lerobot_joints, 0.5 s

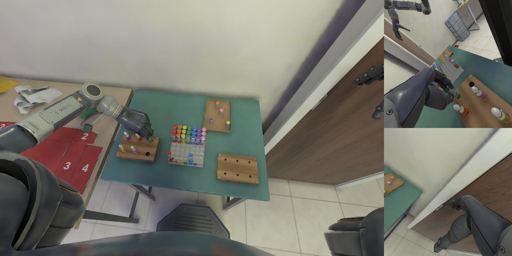R joints 81 75 -54 100 73 -91 8, 450 -420 1211, 0 0 -100, 100 0 0, 96, tips 15 -12 123, 21 106 124, 4 106 125, -13 107 122, -28 104 102. L joints 70 67 -104 78 -60 74 75, 402 238 947, 3 -21 -98, 21 96 -20, 8, tips 16 -38 123, 24 -61 126, 6 -60 125, -10 -40 63, -21 -39 57. Torso joints 702. Base. Head 7 59. Camera 98 7 1548, 51 6 -86, 12 -99 0
{"right_j1.pos": 81.5, "right_j2.pos": 75.3, "right_j3.pos": -54.1, "right_j4.pos": 100.2, "right_j5.pos": 73.1, "right_j6.pos": -90.5, "right_j7.pos": 8.3, "right_grip.pos": 100, "right_thumb_x.pos": 14.9, "right_thumb_y.pos": -12.0, "right_thumb_z.pos": 123.1, "right_index_x.pos": 21.1, "right_index_y.pos": 105.6, "right_index_z.pos": 124.2, "right_middle_x.pos": 3.9, "right_middle_y.pos": 106.3, "right_middle_z.pos": 125.3, "right_ring_x.pos": -12.5, "right_ring_y.pos": 106.7, "right_ring_z.pos": 121.6, "right_little_x.pos": -28.1, "right_little_y.pos": 104.4, "right_little_z.pos": 102.2, "left_j1.pos": 69.6, "left_j2.pos": 67.1, "left_j3.pos": -103.8, "left_j4.pos": 78.1, "left_j5.pos": -59.8, "left_j6.pos": 73.9, "left_j7.pos": 75.4, "left_grip.pos": 8, "left_thumb_x.pos": 16.4, "left_thumb_y.pos": -37.7, "left_thumb_z.pos": 122.8, "left_index_x.pos": 24.4, "left_index_y.pos": -60.6, "left_index_z.pos": 125.7, "left_middle_x.pos": 5.7, "left_middle_y.pos": -60.2, "left_middle_z.pos": 125.5, "left_ring_x.pos": -10.2, "left_ring_y.pos": -40.2, "left_ring_z.pos": 63.2, "left_little_x.pos": -21.5, "left_little_y.pos": -39.4, "left_little_z.pos": 57.1, "t1.pos": 701.8, "forward.pos": 0.0, "left.pos": 0.0, "turn_left.pos": 0.0, "pan.pos": 6.8, "tilt.pos": 58.9}

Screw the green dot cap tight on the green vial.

{"right_j1.pos": 81.5, "right_j2.pos": 75.4, "right_j3.pos": -54.1, "right_j4.pos": 100.3, "right_j5.pos": 73.2, "right_j6.pos": -90.6, "right_j7.pos": 8.3, "right_grip.pos": 100, "right_thumb_x.pos": 14.9, "right_thumb_y.pos": -12.0, "right_thumb_z.pos": 123.1, "right_index_x.pos": 21.1, "right_index_y.pos": 105.6, "right_index_z.pos": 124.3, "right_middle_x.pos": 3.9, "right_middle_y.pos": 106.3, "right_middle_z.pos": 125.3, "right_ring_x.pos": -12.6, "right_ring_y.pos": 106.7, "right_ring_z.pos": 121.6, "right_little_x.pos": -28.2, "right_little_y.pos": 104.3, "right_little_z.pos": 102.2, "left_j1.pos": 33.9, "left_j2.pos": 72.4, "left_j3.pos": -104.6, "left_j4.pos": 48.9, "left_j5.pos": -64.0, "left_j6.pos": 107.8, "left_j7.pos": 31.2, "left_grip.pos": 0, "left_thumb_x.pos": 16.0, "left_thumb_y.pos": -50.2, "left_thumb_z.pos": 118.6, "left_index_x.pos": 21.7, "left_index_y.pos": -46.7, "left_index_z.pos": 120.8, "left_middle_x.pos": 5.5, "left_middle_y.pos": -47.3, "left_middle_z.pos": 119.5, "left_ring_x.pos": -10.1, "left_ring_y.pos": -40.7, "left_ring_z.pos": 58.6, "left_little_x.pos": -20.7, "left_little_y.pos": -40.4, "left_little_z.pos": 54.0, "t1.pos": 701.6, "forward.pos": 0.2, "left.pos": 0.2, "turn_left.pos": 0.0, "pan.pos": 6.7, "tilt.pos": 58.9}
